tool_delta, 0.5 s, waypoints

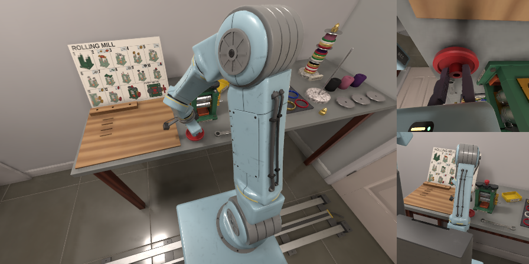R -25 517 436, 23 97 13, -50 0 87, 24. Base. Camera 556, 0 78 63, 100 0 0

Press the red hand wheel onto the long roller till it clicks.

R438482474495528506476 B500500500
